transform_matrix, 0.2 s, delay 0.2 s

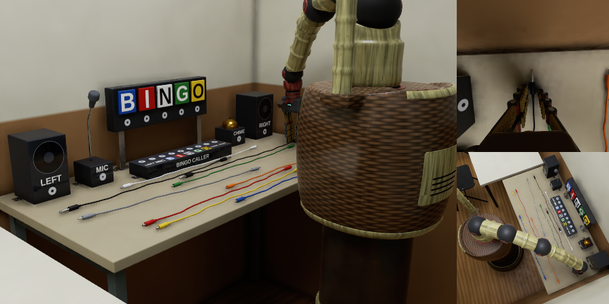R 680 -443 802, 2 -9 -100, -99 -14 0, 22. Base. Camera -696 1089 1308, 73 -62 -27, -65 -76 0
matrix: 0.144 -0.990 0.016 0.680 -0.985 -0.144 -0.093 -0.443 0.094 -0.002 -0.996 0.802; gripper: 0.022
base: 0.000 0.000 0.000

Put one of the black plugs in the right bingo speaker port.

matrix: 0.144 -0.989 0.017 0.679 -0.985 -0.145 -0.092 -0.443 0.093 -0.004 -0.996 0.796; gripper: 0.000
